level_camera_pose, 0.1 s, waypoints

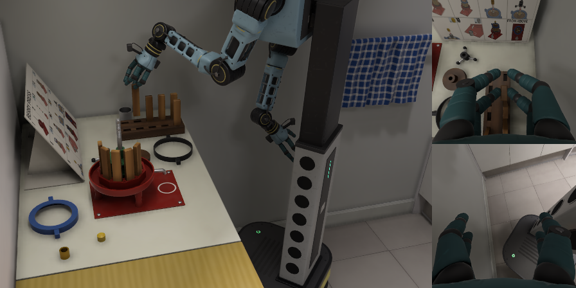R 358 1158 1885, 68 72 16, 10 13 -99, 112, tips 19 -66 131, 19 66 131, -19 66 131, -19 -66 131. L -286 834 1783, -55 82 -17, -30 0 96, 9, tips 19 13 131, 19 -13 131, -19 -11 130, -19 12 130. Base. Camera 1857, 2 52 85, 100 -3 0
R590789721568572516510513401112t500500500i500500500m500500500r500500500 L428709696445582483470500596009t500500500i500500500m500500500r500500500 B500500500

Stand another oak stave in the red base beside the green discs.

R590789721567573516509513401112 L427698672445582483470500595009m500516493r500484492
